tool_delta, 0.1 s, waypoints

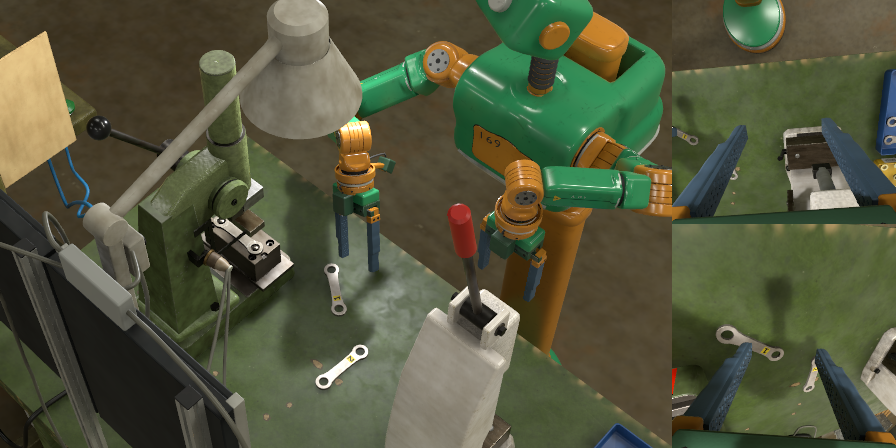R 30 1603 1180, 4 90 -44, 66 -35 -66, 68. L 261 1449 1027, 0 100 0, 73 0 -69, 80. Camera 2582, 0 79 62, 100 1 0

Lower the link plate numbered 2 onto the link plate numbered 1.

R444567546524489490497 L500501500500500500500
